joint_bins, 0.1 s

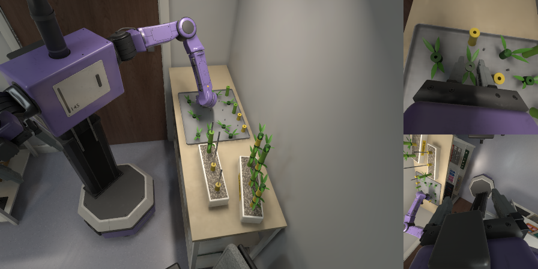R joints 154 68 67 103 -3 -131 101, 402 -292 526, 14 26 -96, -17 -94 -28, 94. L joints 108 70 22 99 -77 -98 16, 286 561 28, -47 53 -71, 75 66 0, 31. Torso joints 833. Base. Camera 856 -340 1014, -33 54 -77, 81 59 6

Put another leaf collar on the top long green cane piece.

128 128 128 128 128 128 128 255 128 128 128 128 128 128 128 85 128 128 128 128
